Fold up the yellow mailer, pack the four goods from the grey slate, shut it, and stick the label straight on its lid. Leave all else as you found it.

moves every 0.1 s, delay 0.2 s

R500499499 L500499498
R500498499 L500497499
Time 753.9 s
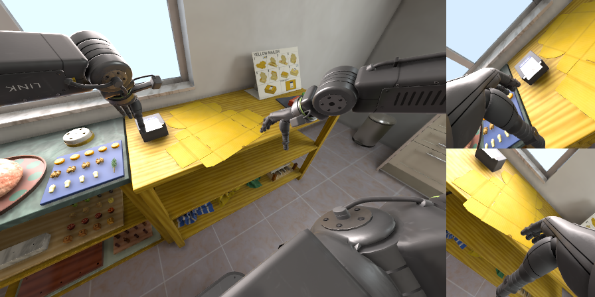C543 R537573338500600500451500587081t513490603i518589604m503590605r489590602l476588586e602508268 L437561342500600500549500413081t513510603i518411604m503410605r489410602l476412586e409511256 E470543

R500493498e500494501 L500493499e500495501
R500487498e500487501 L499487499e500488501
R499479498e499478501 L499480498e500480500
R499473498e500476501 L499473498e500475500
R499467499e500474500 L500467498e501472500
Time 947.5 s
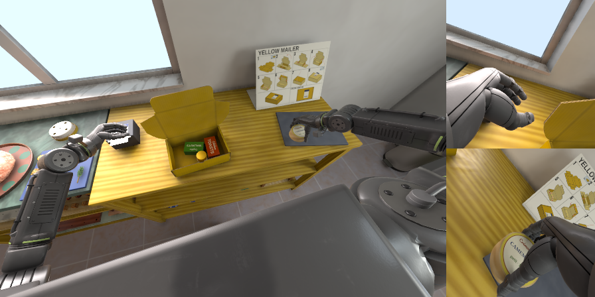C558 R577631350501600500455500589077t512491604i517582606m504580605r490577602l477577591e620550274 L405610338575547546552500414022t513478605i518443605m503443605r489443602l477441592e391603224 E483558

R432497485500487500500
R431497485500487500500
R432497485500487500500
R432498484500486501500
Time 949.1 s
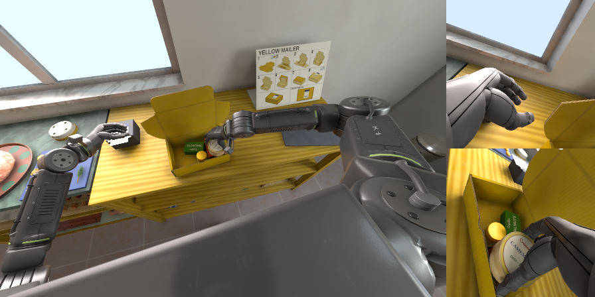C558 R488630332501600500413501548077t513492604i517582606m504581605r490577602l477577591e582570315 L405610337575547546552500415022t513478605i518443605m503443605r489443602l477441592e392603223 E483558

R440498486500488500500e443504513
R452498489501490500500e453503508
R468499492501494501500e468501504
R484499495501497501500t498512503i499497501r501498501
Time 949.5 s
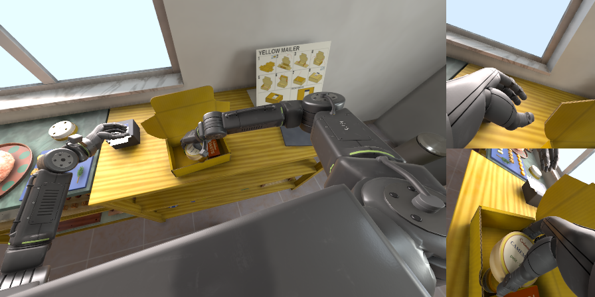C558 R464630327501600500406501533077t513492604i517582606m504581605r490577602l477577591e558573322 L405610337575547546552500415022t513478605i518443605m503443605r489443602l477441592e392603223 E483558

hold
R500499499
Rt499512503m500491500r501500500
hold
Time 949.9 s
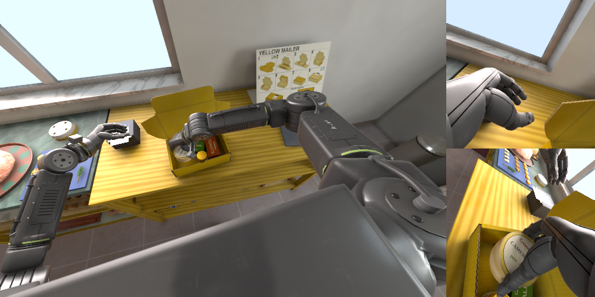C558 R457630325500600500404500529078t512491604i517582606m504581605r490578602l477577591e554573323 L405611337575547546552500414022t513478605i518443605m503443605r489443602l477441592e392603223 E483558

hold
hold
R503499499
R504500499
hold
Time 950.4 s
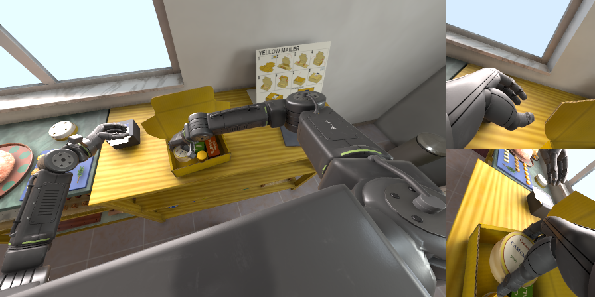C558 R457630325500600501404500529077t512491604i517582606m503581606r491578603l477577591e554573323 L405611337575547546552500414022t513478605i518443605m503443605r489443602l477441592e392603223 E483558

hold
hold
R500507499
R500516499
R500529499
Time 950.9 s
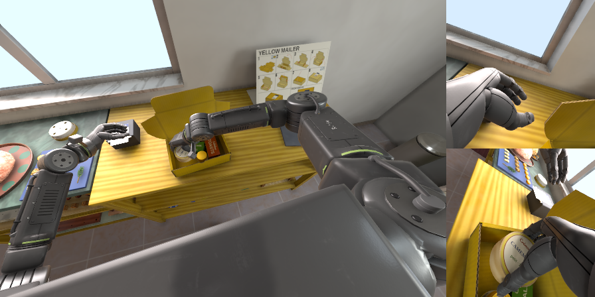C558 R458630325500600501404500529077t512492604i517582606m503581606r491578603l477577591e554573323 L405611337575547546552500414022t513478605i518443605m503443605r489443602l477441592e392603223 E483558

R500537500500500500500i500497501r499499500
R501542499
R501540499
R501533499
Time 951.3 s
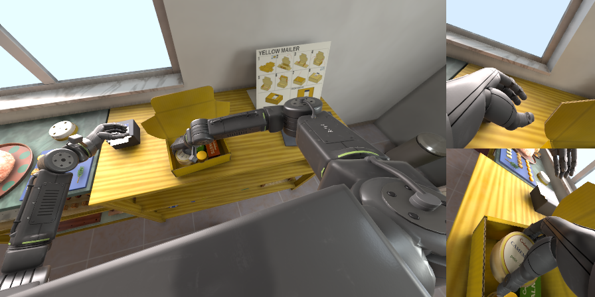C558 R457638326500600500404500529077t512492604i517583606m503581606r490578603l477577591e553577321 L405611337575547546552500414022t513478605i518443605m503443605r489443602l477441592e392603223 E483558

R501524499
R501514499
hold
R502502499
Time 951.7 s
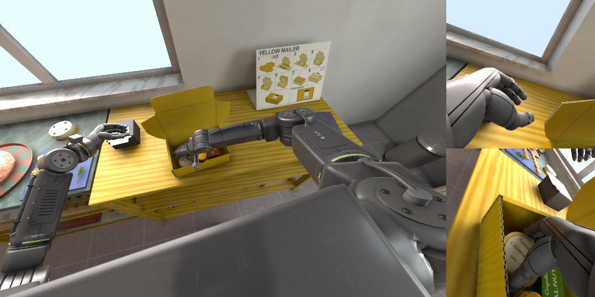C558 R457651326500600500404500529078t512492604i517583606m503581606r489578602l477577591e551584318 L405611337575547546552500414022t513478605i518443605m503443605r489443602l477441592e392603223 E483558

hold
hold
Rt500505501i500498500m500495500
Rt499500500i500499500m500500501
Rt500499500i500501500m500501500r500501500l500501500
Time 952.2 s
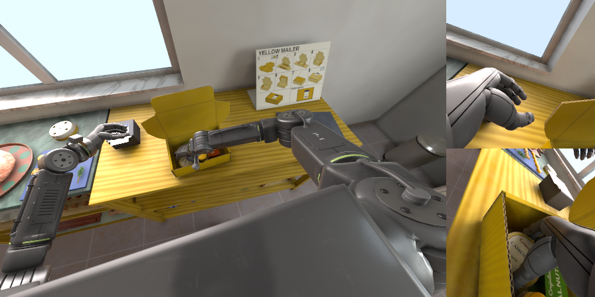C558 R457651326500600500404500529078t512491604i517583606m503581606r489578602l477577591e551585318 L405611338575547546552500414022t513478605i518443605m503443605r489443602l477441592e392603224 E483558

Rt500498500i500503500m500502500r500502500l500502499
Rt500498500i500503500m500502500r500503500l500503499
Rt500498499m500502500r500503500
Rm500502500
Ri500501500
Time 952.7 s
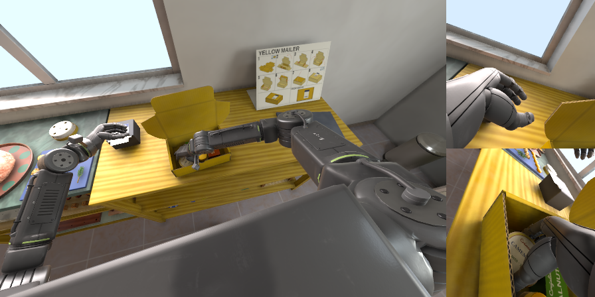C558 R457652326500600500404500529081t512489603i517586605m503583606r489579602l477578591e551585318 L405611338575547546552500414022t513478605i518443605m503443605r489443602l477441592e392603224 E483558

R501496499
R501487499
R502473499i500499500e504485508
R502459499t500501501m500502500r500503500l500502499e506477511
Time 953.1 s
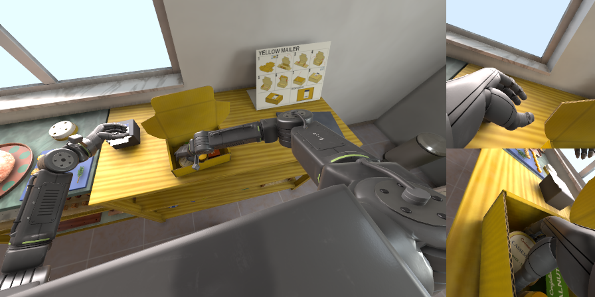C558 R457651326500600500404500529081t512488602i517588605m503584606r489581603l477580590e551585318 L405611337575547546552500414022t513478605i518443605m503443605r489443602l477441592e392603223 E483558

R502450499t500502501i500501500m500504500r500507500l500505497e506472512
R502446499m500504500r500507500l500507496
R502450499
R502460499
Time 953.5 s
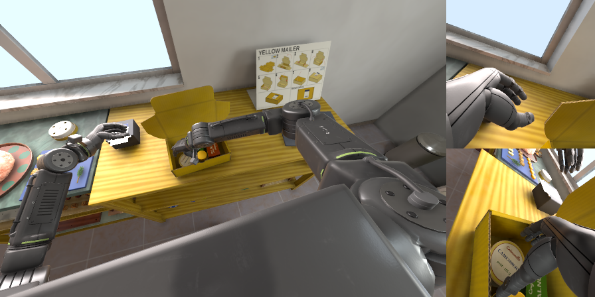C558 R458638326500600501404500529081t512489603i517587605m503587606r489586603l477582589e553578321 L405610337575547546552500414022t513478605i518443605m503443605r489443602l477441592e392603223 E483558

R501473499t501500500l499504498
R501485499i500501500
hold
Rr500501500
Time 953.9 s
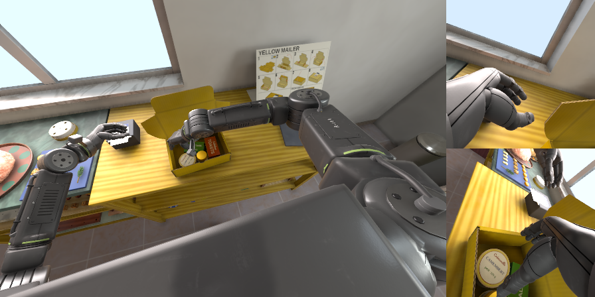C558 R458625325500600500404500529081t512490603i517588605m503588606r489589603l477586587e555571323 L405611337575547546552500414022t513478605i518443605m503443605r489443602l477441592e392603223 E483558

hold
hold
hold
R501500499
Rm501501500
hold
Rt500499500
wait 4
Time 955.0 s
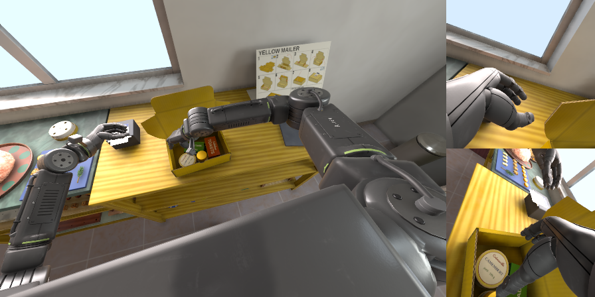C558 R458625325500600500404500529081t513489603i517588605m504589606r489590603l477588586e555571324 L405611337575547546552500414022t513478605i518443605m503443605r489443602l477441592e392603223 E483558

R501499499
R500498497497501502500
R498495494494503505500e504509497
R495492491489505509500e508521492
R495488490484508513500e512530487
R497484491479511517500e517537482
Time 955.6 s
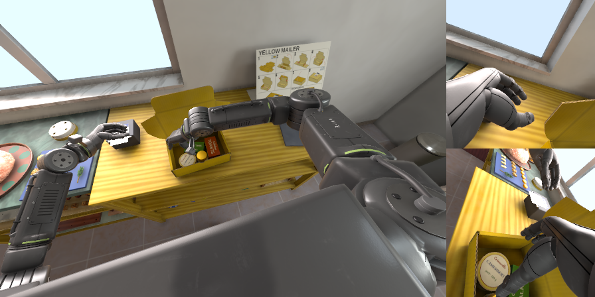C558 R457624324497600496405499531081t513489603i517588605m504589606r489590603l477588586e555571323 L405610337575547546552500414022t513478605i518443605m503443605r489443602l477441592e392603223 E483558

R502480497476514520500e522543476
R509478504474517522500e527547469
R520478515472521523500e531548461
R534481524472524523500e536547454
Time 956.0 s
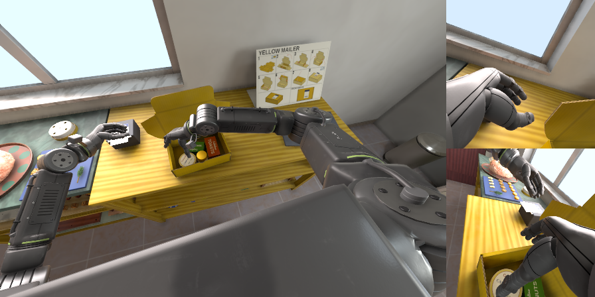C558 R455618321477594475411490544081t513489603i517588605m504589606r489590603l477588586e560582318 L405610337575547546552500414022t513478605i518443605m503443605r489443602l477441592e392603223 E483558

R549486533473527522500e539543448
R563492538476529520500e542536443
R575497540478530518500e543528440
R585501538482530515500e543520439
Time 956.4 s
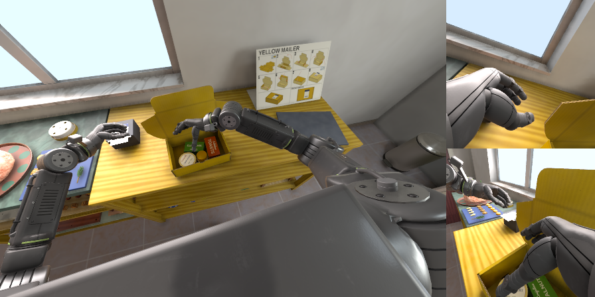C558 R468611331441570459433487573081t513489603i517588605m504589606r489590603l477588586e575600299 L405610337575547546552500414022t513478605i518443605m503443605r489443602l477441592e392603223 E483558

R590503533485529512500e541512441
R590503527489527509500e538505445
R585502521491524507500e534499451
R576501515494520504500e529495458
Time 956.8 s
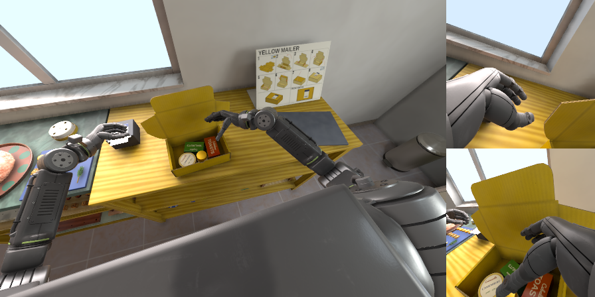C558 R495611343420552471463495593081t513489603i517588605m504589606r489590603l477588586e589606280 L405610337575547546552500414022t513478605i518443605m503443605r489443602l477441592e391603223 E483558

R564499510496516502500e523493467
R550498505497512501500
R534498503498508500500
R519499501
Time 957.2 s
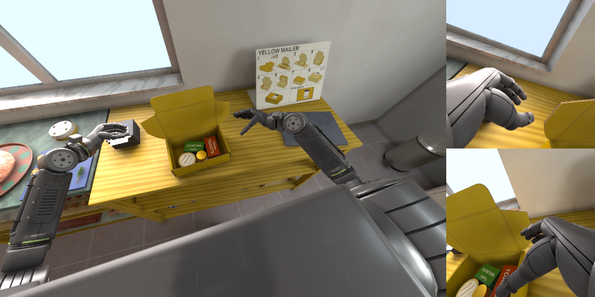C558 R516611347413547484481499598081t513489603i517588605m504589606r489590603l477588586e596604269 L405610338575547546552500414022t513478605i518443605m503443605r489443602l477441592e391603224 E483558

R508499500500502500500
hold
hold
hold
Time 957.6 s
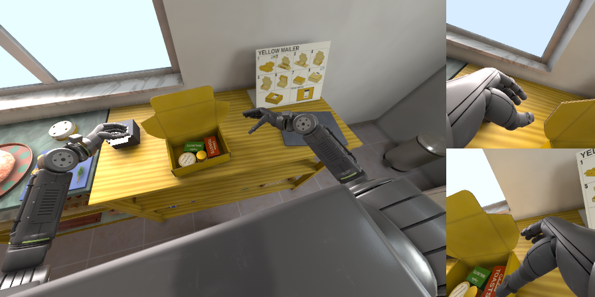C558 R523610348413547488487500599081t513489603i517588605m504589606r489590603l477588586e599603265 L405610338575547546552500414022t513478605i518443605m503443605r489443602l477441592e391603224 E483558

hold
hold
R499499498
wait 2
R500500499
hold
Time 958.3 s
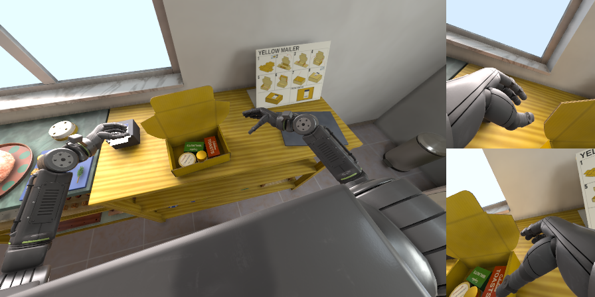C558 R522610348413547489487500599081t513489603i517588605m504589606r489590603l477588586e599603265 L405610338575547546552500414022t513478605i518443605m503443605r489443602l477441592e391603224 E483558

hold
R500499501t500502500i500499500 L501499499
R498499508t500507502i500494501m500494500r500494500l500496502 L507499502
R496499519t500513501i500489500m500489499r500489500l500491504 L514499505
R493499534t500512501i501491499r500489500l500492504 L519499508
R491500546i501495499m500489500r500490499 L519499508500499500500
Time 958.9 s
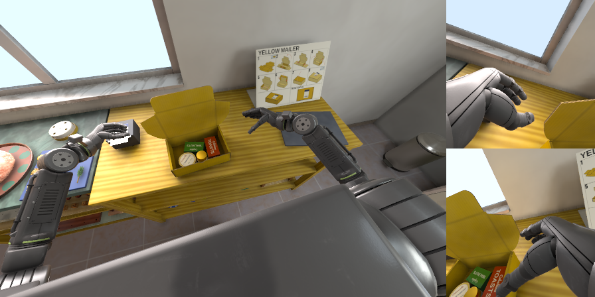C558 R522610349413547489487500599081t513491603i517584606m504588606r489589603l477587586e599603265 L405610338575547546552500414022t513478605i518443605m503443605r489443602l477441592e391603224 E483558

R489499550i500494499m500488500r500489500l500493502 L514500505
R487499547t500502499i500489500m500488500r500489500l500491502 L507500502
R486499537t500502498i500489500m499488500r500488500l500489501
R485499528t500508499i500488500m499488500r500488500l500488500
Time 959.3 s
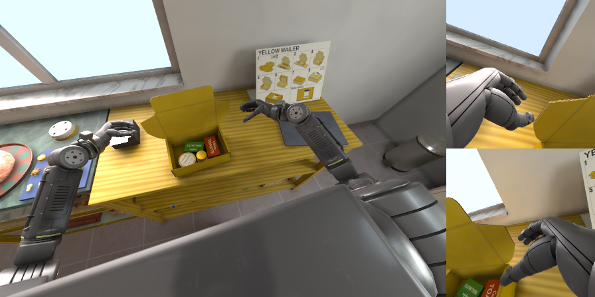C558 R519610364412547488486500599056t513504606i518573605m504572605r489573602l477576591e590604280 L411610340575547546553500415022t513478605i518443605m503443605r489443602l477441592e394605226 E483558

R485499520t500511500m500490500r500490500l500488500
R487499516t500511500m500495500r500495500l500495500
R491499510t500511500i500496500m500497500r500497500l500496500
R496499505t500501500
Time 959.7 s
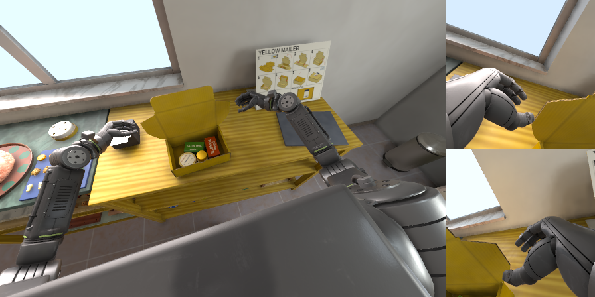C558 R515610373412547488486500599037t513510604i518561605m503559605r489560602l477563592e585604287 L412610341575547546553500415022t513478605i518443605m503443605r489443602l477441592e394605226 E483558

Rt500505499i500494499m500497499
Rt500503500i500499500m500499500
Ri500499500
Rt500507499i500498500m500499500 L501499499
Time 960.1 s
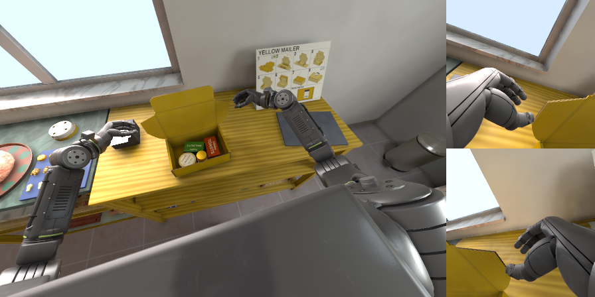C558 R513610376413547488487500599027t513517605i518556605m503556605r489557602l476559592e583604290 L412610340575547546553500415022t513478605i518443605m503443605r489443602l477441592e394605226 E483558

R496499498t500501500i500501500m500501500 L504499500
R490499496t500501500 L511499501
R484499494 L517499503
R480500492500499500500 L521499505
